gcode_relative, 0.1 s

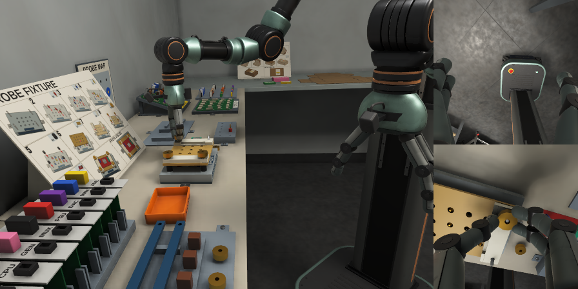R 535 -362 80, 0 0 -100, -39 -92 0, 14, tips 0 -16 144, 12 15 146, -12 15 145. L 484 183 114, 0 0 -100, 0 -100 0, 126, tips 0 75 145, 12 -74 147, -12 -74 147. Base. Camera 941 367 348, -56 -75 -35, -79 61 -5

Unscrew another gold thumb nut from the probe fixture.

T1 G91 G1 X-0.3 Y0.2 Z0.0 A-0.1 B-0.2 C12.0 S0.4
